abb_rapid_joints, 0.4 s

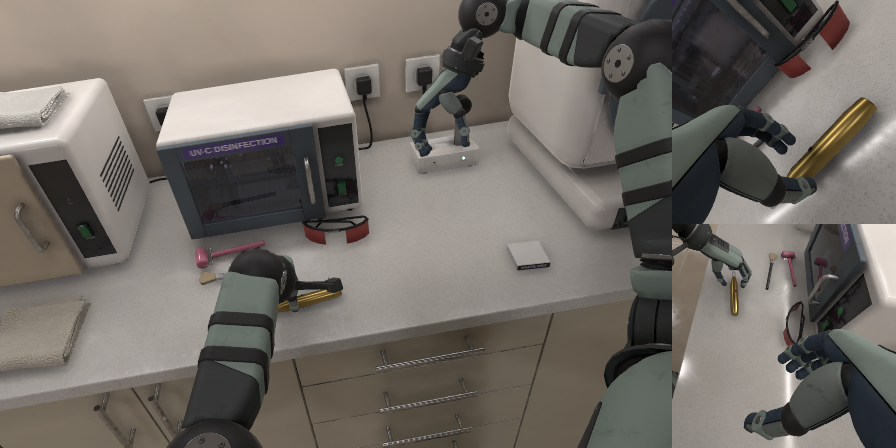R joints 155 30 -28 62 -69 -77 27, 452 -393 237, -42 29 -86, 90 23 -37, 58, tips 13 4 105, 18 74 105, 3 75 105, -10 75 102. L joints 99 0 86 63 49 6 -65, 599 -132 35, 6 -11 -99, -76 64 -12, 36, tips 13 -15 105, 20 -63 105, 6 -64 106, -9 -34 55. Torso joints 680. Camera 150 226 642, 52 -57 -63, -79 -60 -10
T_ROB_R: MoveAbsJ [155.0,30.2,-27.6,61.8,-68.9,-76.6,26.8], vmax, fine, tool0;
T_ROB_R: g_MoveTo 57.8;
T_ROB_R: Set_thumb [12.6,4.1,104.8];
T_ROB_R: Set_index [17.7,74.4,105.4];
T_ROB_R: Set_middle [3.4,74.5,105.1];
T_ROB_R: Set_ring [-10.4,75.4,102.2];
T_ROB_L: MoveAbsJ [99.0,-0.3,86.0,62.6,49.3,6.1,-65.2], vmax, fine, tool0;
T_ROB_L: g_MoveTo 36.0;
T_ROB_L: Set_thumb [12.6,-15.1,105.1];
T_ROB_L: Set_index [19.9,-63.5,105.4];
T_ROB_L: Set_middle [5.6,-63.9,105.6];
T_ROB_L: Set_ring [-8.7,-33.5,55.2];
Set_torso [679.6];

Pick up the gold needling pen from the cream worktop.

T_ROB_R: MoveAbsJ [155.0,30.3,-27.2,61.6,-68.7,-77.0,27.0], vmax, fine, tool0;
T_ROB_R: g_MoveTo 57.5;
T_ROB_R: Set_thumb [13.1,4.3,104.3];
T_ROB_R: Set_index [17.6,74.7,105.4];
T_ROB_R: Set_middle [3.4,74.3,104.8];
T_ROB_R: Set_ring [-10.5,75.6,102.2];
T_ROB_L: MoveAbsJ [102.3,-9.5,81.9,63.6,56.4,19.3,-61.5], vmax, fine, tool0;
T_ROB_L: g_MoveTo 36.6;
T_ROB_L: Set_thumb [12.7,-15.3,105.1];
T_ROB_L: Set_index [19.9,-63.7,105.4];
T_ROB_L: Set_middle [5.6,-63.5,105.5];
T_ROB_L: Set_ring [-8.7,-33.6,55.4];
Set_torso [678.4];
